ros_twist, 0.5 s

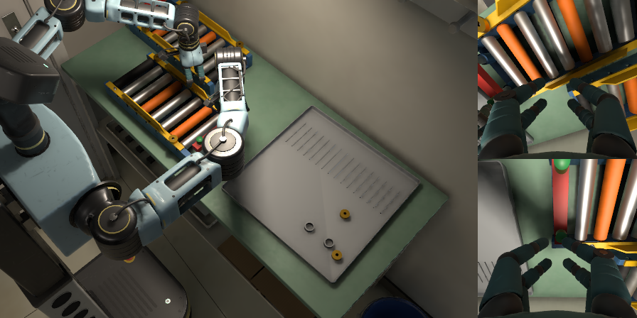R 564 -26 131, 0 0 -100, -2 100 0, 18, tips 19 -20 130, 19 14 129, -19 16 129, -19 -17 129. L 565 140 155, 0 0 -100, 45 89 0, 34, tips 19 25 131, 19 -25 131, -19 -24 131, -19 25 131. Base. Camera -17 -666 1264, 37 38 -85, 72 -69 0

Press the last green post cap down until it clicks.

right_twist: {linear: {x: 0.000, y: 0.006, z: -0.036}, angular: {x: 0.00, y: 0.00, z: 0.00}}
right_gripper: {position: 0.017}
right_thumb: {thumb_x: 0.000, thumb_y: 0.001, thumb_z: 0.004}
right_index: {index_x: 0.000, index_y: 0.002, index_z: 0.005}
right_middle: {middle_x: 0.000, middle_y: 0.001, middle_z: 0.004}
right_ring: {ring_x: 0.000, ring_y: -0.001, ring_z: 0.005}
left_twist: {linear: {x: 0.000, y: 0.000, z: 0.000}, angular: {x: 0.00, y: 0.00, z: 0.00}}
left_gripper: {position: 0.034}
left_thumb: {thumb_x: 0.000, thumb_y: 0.000, thumb_z: 0.000}
left_index: {index_x: 0.000, index_y: 0.000, index_z: 0.000}
left_middle: {middle_x: 0.000, middle_y: 0.000, middle_z: 0.000}
left_ring: {ring_x: 0.000, ring_y: 0.000, ring_z: 0.000}
cmd_vel: {linear: {x: 0.000, y: 0.000}, angular: {z: 0.000}}
